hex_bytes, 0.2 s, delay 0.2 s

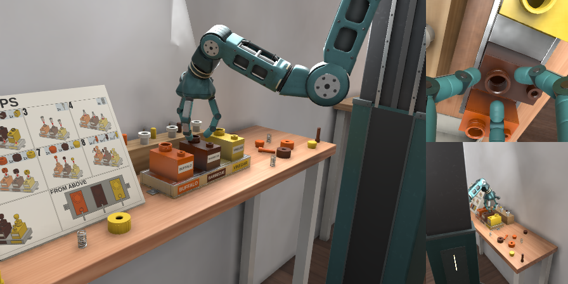R -36 282 980, -1 100 -1, 65 0 -76, 45, tips 0 -30 153, 28 16 153, -26 15 152. Base. Camera 397, 1 30 95, 100 -4 0

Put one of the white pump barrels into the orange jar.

7F062F7B980A813934B3C800800800800800800800800800800800800
